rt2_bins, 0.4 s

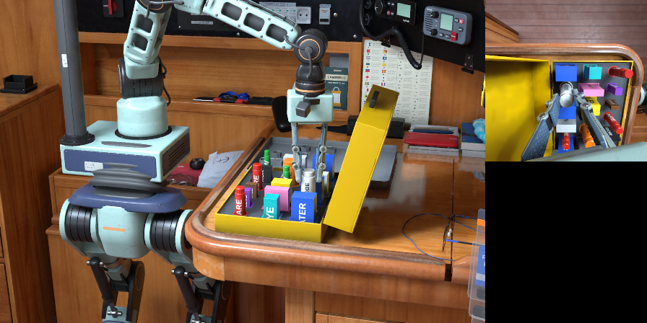R -172 -478 137, 0 0 -100, -27 96 0, 30. Base. Camera -1704 -760 720, 91 26 -34, 27 -96 -1

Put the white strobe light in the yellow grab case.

0 128 128 105 128 128 128 210 128 128 128
